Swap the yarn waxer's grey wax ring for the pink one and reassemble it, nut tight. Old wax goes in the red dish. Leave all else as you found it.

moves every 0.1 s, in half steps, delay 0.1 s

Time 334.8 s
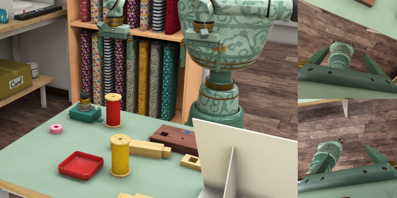C525 R469633635500600501405500532110e446533687 L546622578500600500405500531110e618564568

hold
L501500498500506500500
L502498497500518500500
L503498492500536500500
R502498501 L505496489500554500500
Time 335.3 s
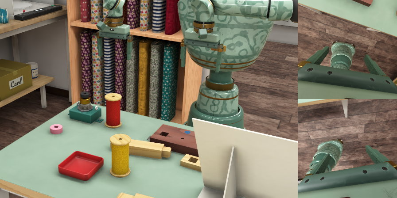C525 R469633635500600501405500532110e446533687 L546622577500600500408500539110e618565568

L506494485500566500500
L506494477500570500500
L508492471500570500500e508520503
L510492468500570500500
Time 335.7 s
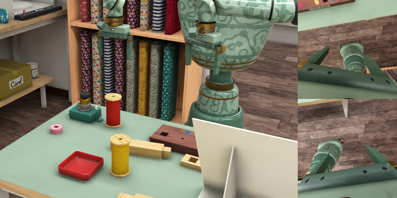C525 R470633635501600501405500532110e446533687 L547620572500600500441500580110e620568568

L512490465500570500500
L513490460498570499500
L511490459498570499500
L512490462500572500500
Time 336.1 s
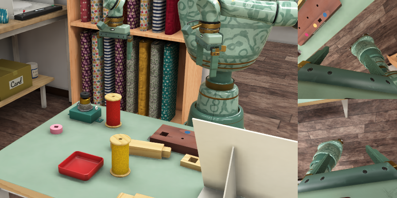C525 R470633635500600501405500532110e446533687 L549619565500600500481500598110e621570568

L511492466500572500500
L509492470499570502500e502518504
L507492476499570502500e498520506
L505494482500570500500
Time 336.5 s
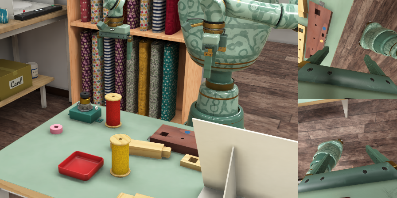C525 R470633635501600501405500532110e446533687 L551617558500600500532500595110e622573569

L503496488498558499500
L503498492498542499500
L502498497500524500500
L501498498
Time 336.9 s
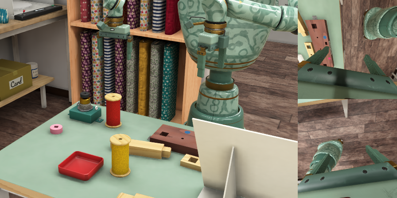C525 R469633635500600501405500532110e446533687 L552616556500600500565500576110e622575570

hold
hold
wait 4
B502499498
B504498495
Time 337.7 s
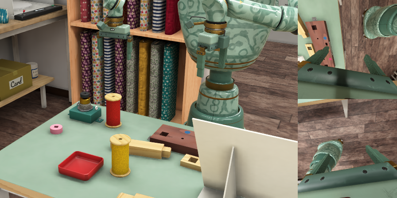C525 R470633635500600501405500532110e446533687 L552616556500600500566500575110e622575570

B507496492
B510494488
B513493485
B515491482
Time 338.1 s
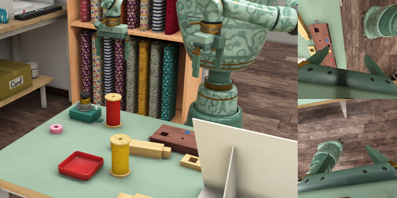C525 R467632636500600501406500534110e444533688 L547616554500600500567500574110e617575567

B517490479
B519489476
B522487473
B524486471
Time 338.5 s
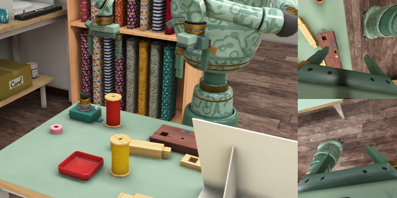C525 R458633637501600501408500539110e439533691 L534616551500600500572500570110e605575560

B525485469
B527484468
B528483466
B529483465
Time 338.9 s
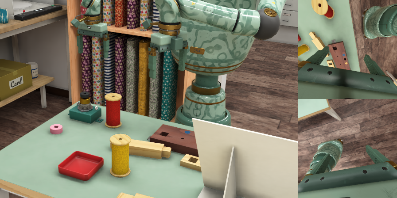C525 R446632641501600501412500547110e431533696 L514616548500600500578500563110e585575550

B529483464
B530482464
B530482463
B530482463
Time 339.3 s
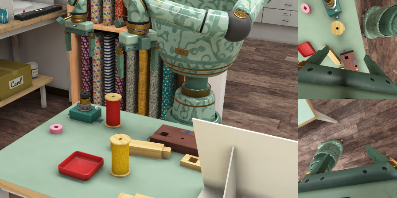C525 R431632647501600501418500557110e421533704 L487616547500600500584500554110e555575540

B530482464
B529482465
B528483466
B527484467
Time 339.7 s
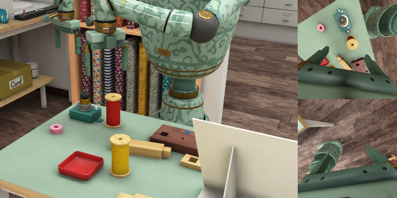C525 R417633654501600501424500566110e414533712 L463617549500600500590500545110e530575535

B526485469
B524486471
B522487473
B520488475
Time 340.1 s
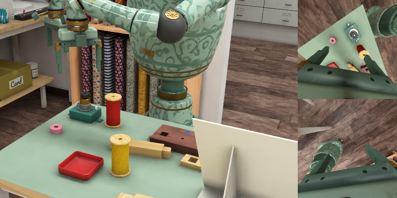C525 R407633661501600501431500572110e409533719 L443617552500600500593500536110e509575532

B518490478
B516491481
B513493485
B510494488
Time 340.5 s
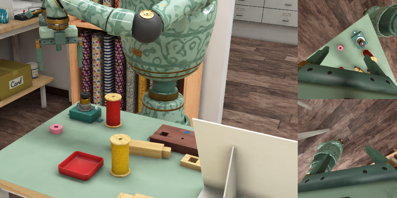C525 R401633665501600501435500576110e407533722 L431616555500600500595500531110e498575531

B507496491
B505497494
hold
hold
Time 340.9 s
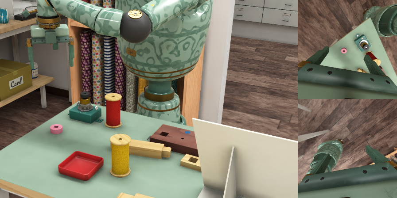C525 R398633668501600500437500578110e405533725 L425616557500600500596500528110e491575531

hold
hold
hold
hold
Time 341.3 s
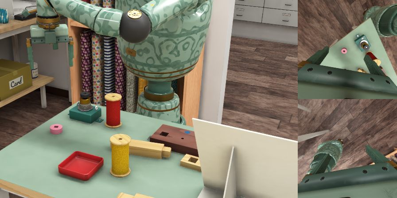C525 R398632668501600500437500578110e405533725 L425616557500600500596500528110e491575531

L504500501500518500460
L511500502500538500460
L520500506500566500460
L528502509500590500474
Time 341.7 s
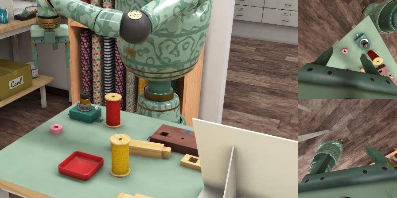C525 R398633668501600501437500578110e405533725 L425616557500600500599500516071e492576531

L538504512500602500500e524534497
L547508513500606500500e529540496
L553514515500606500500e535530488
L555518516500606500500e537522484
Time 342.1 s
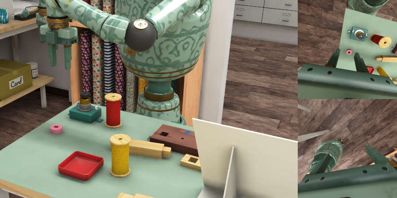C525 R398633668501600500437500578110e405533725 L434618560500600500581500441045e498584529

L552524516500606500500e536520486
L548530516501606498500e534524492
L540536513501606498500e532534500
L532540510500606500500e530538506
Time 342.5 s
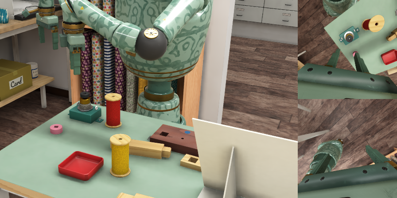C525 R398632668501600500437500578110e405533725 L444623563500600500517500401045e506589528

L524544507500606500500e525540513
L517540504500606500500e524540519
L508534503500604500500e516532516
L503528502500600500500
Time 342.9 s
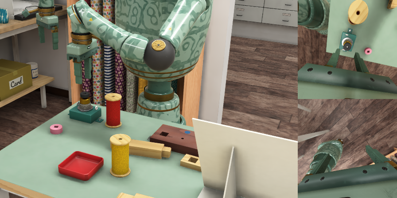C525 R398632668501600501437500578110e405533725 L449632564500600500444500417045e511597531

L502520501500580500500
L500512500500554500500
L500504500500528500500
hold
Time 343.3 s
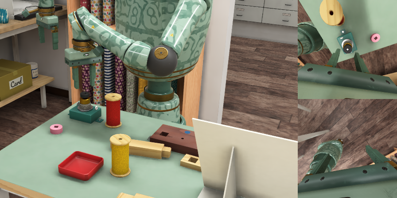C525 R398633668501600501437500578110e405533725 L449636564500600500412500452045e512601533

L502500501
L502500501
hold
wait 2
L500504500500492500500
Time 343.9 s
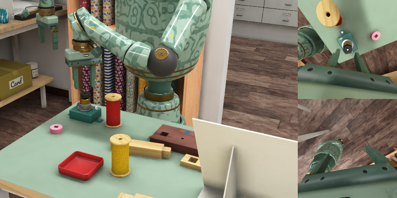C525 R398633668501600501437500578110e405533725 L449636564500600500410500456045e512601533

L501510498500480500500
L501520498500464500500
L501526498500452500500
L501526498500452500500e509516511
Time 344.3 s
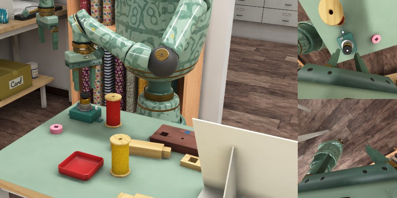C525 R398633668501600501437500578110e405533725 L449638564500600500417500444045e513602533

L502522501500460500500
L502518501499476502500
L500514500499490502460
L500508500500498500460
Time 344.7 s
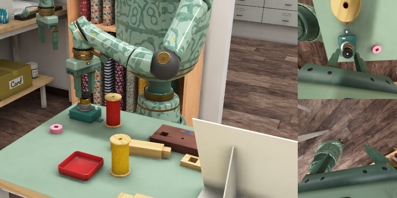C525 R398633668501600500437500578110e405533725 L449643564500600500436500423045e514605535

L500504500500500500467
hold
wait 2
L502502501500484500500
L502502501500462500500
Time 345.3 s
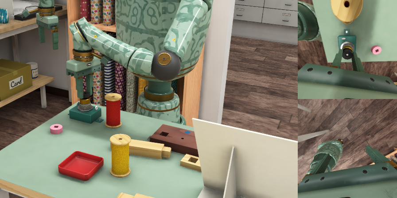C525 R398633668501600501437500578110e405533725 L449644564500600500438500422029e514605536

L502502501500432500500
L502502501500408500500e499494497
L502502501500396500500
L502502501500394500500
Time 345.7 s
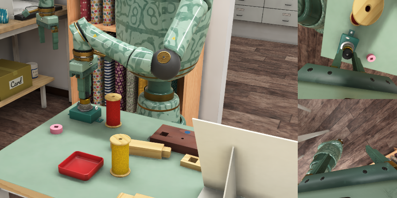C525 R398633668501600501437500578110e405533725 L449644564500600500476500403029e514604535

L502502501500392500500e498494492
L502502501500392500500
L502502501500392500500
L502504501500392500500e501494496
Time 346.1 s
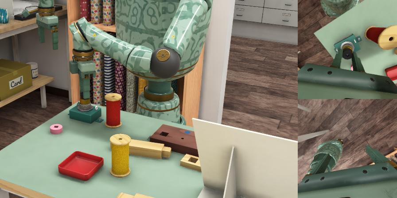C525 R398633668501600500437500578110e405533725 L449644564500600500550500413029e514602533

L502504501500392500500
L502504501500392500500
L503504499500394500500e501494496
L503504499500394500500
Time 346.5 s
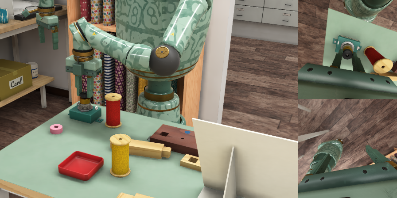C525 R398633668501600501437500578110e405533725 L449644564500600500598500482029e513599531

L503504499500392500500
L503504499500392500500e499496494
L503504499500392500500
L503504499500392500500
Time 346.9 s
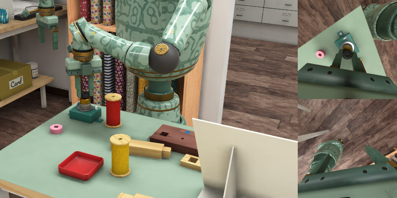C525 R398633668501600500437500578110e405533725 L449644564500600500583500555029e513598530

L503504499500392500500e501494496
L503504499500392500500
L503504499500392500500
L504504501500392500500e501494496
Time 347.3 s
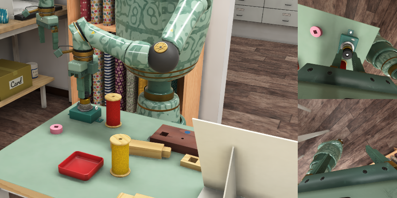C525 R398633668501600500437500578110e405533725 L449644564500600500521500598029e512595528

L504504501500394500500
L504504501500394500500
L504504501500392500500e499496497
L504504501500392500500
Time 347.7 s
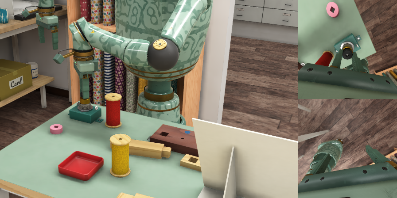C525 R398633668501600501437500578110e405533725 L449644564500600500456500590029e512594527

L504504501500392500500
L503504502500396500500
L503504502500410500500e498498499
L503504502500428500511
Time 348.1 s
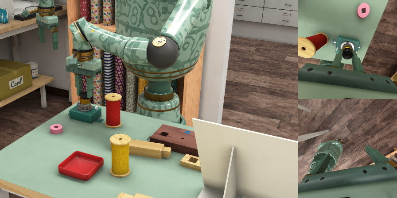C525 R398633668501600501437500578110e405533725 L449644563500600500406500535029e511592526

L503504502500456500500
L503502499500486500500
L501498498500522500500
L500498500500554500500
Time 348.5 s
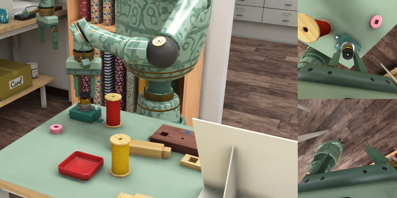C525 R398633668501600501437500578110e405533725 L449644564500600500400500501040e512592526

L500500500500584500500e501510506
L500500500500604500500
L502500501500612500500
L502498501500612500500e503510507
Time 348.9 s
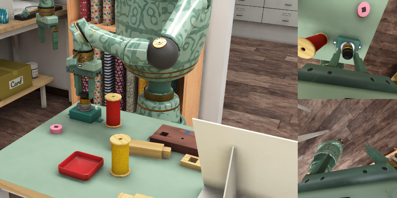C525 R398633668501600500437500578110e405533725 L449644564500600500415500553040e512593526

L500500500500612500500
L500500500500614500500
L500500500500614500500e504510508
L500498500500614500500
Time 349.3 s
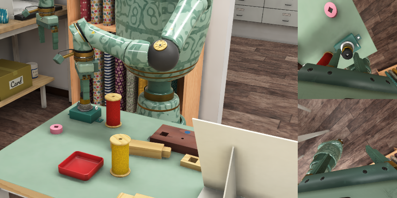C525 R398633668501600501437500578110e405533725 L449644564500600500490500600040e512595528

L500498500500612500500
L502500501500612500500e503512507
L500500500500614500500
L500500500499614502500
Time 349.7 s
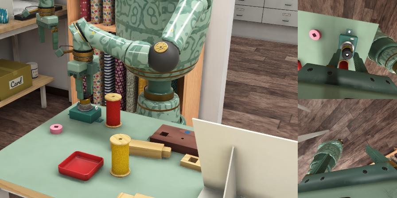C525 R398633668501600500437500578110e405533725 L449644564500600500565500576040e513598530

L500500500500614500500e504512508
L502500501500612500500
L500500500500612500500
L500498500500614500500
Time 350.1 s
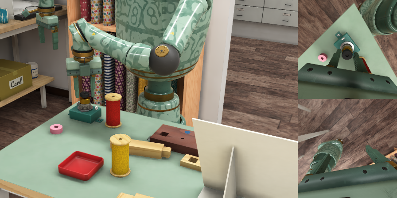C525 R398633668501600501437500578110e405533725 L449644564500600500599500514040e513599531

L500498500500614500500e505512511
L502500501502612501500
L502500501502612501500
L500500500500614500500e502512508
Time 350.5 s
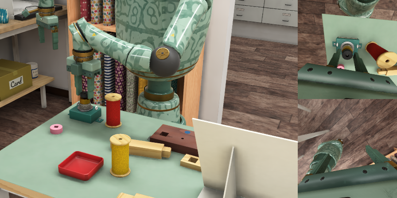C525 R398632668501600501437500578110e405533725 L449644564500600500578500438040e514601533

L500498500499614502500
L500500500499612502500
L501498498500612500500e503510509
L503500499500614500500
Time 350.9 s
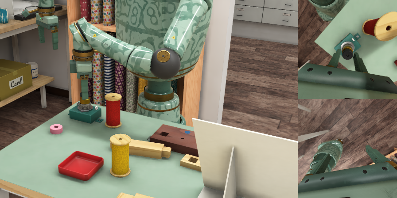C525 R398633668501600500437500578110e405533725 L449644564500600500498500400040e514604535

L500500500500614500500
L499500502500610500500e502510511
L499500502500598500500
L502500501500580500500
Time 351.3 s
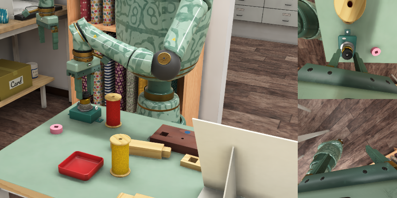C525 R398633668501600501437500578110e405533725 L449644564500600500434500425040e515605536

L501498498500550500500
L501498498500522500500
L500500500500506500500
hold
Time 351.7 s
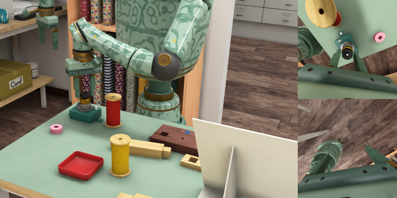C525 R398633668501600501437500578110e405533725 L449644564500600500410500457040e515606537

hold
L502498501500500500460
hold
hold
